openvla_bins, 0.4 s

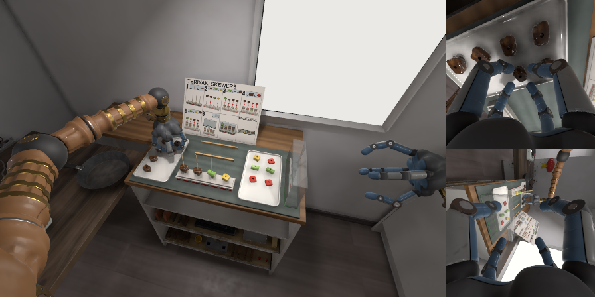R 452 77 630, -92 7 40, -5 -100 5, 112, tips 0 -66 179, 66 0 179, 0 66 178, -66 0 178. L -255 -1 1007, 0 71 70, -20 -69 70, 47, tips 0 33 179, 33 0 179, 0 -33 179, -33 0 179. Base. Head 7 45. Camera 760, 0 -71 -71

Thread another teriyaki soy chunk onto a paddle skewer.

128 128 128 128 128 128 146 128 128 128 128 128 128 128 128 128 128 128 128 127 138 137 128 126 126 62 128 128 128 128 128 128 128 128 128 128 128 128 128 128 128 128 128
